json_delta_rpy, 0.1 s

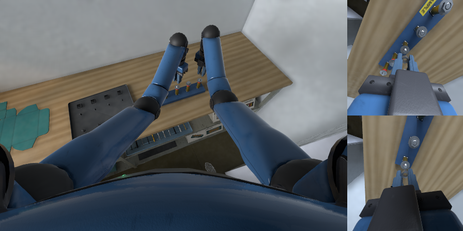R 695 -173 156, 0 0 -100, 64 77 0, 18. L 644 -31 155, 0 0 -100, 64 77 0, 18. Base. Camera 95 -1 756, 47 -1 -88, -2 -100 0

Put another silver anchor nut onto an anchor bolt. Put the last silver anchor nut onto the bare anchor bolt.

{"right": {"position": {"x": 0.4, "y": -0.2, "z": -6.4}, "grip": 0.00}, "left": {"position": {"x": -0.6, "y": -0.2, "z": -7.4}, "grip": 0.00}}
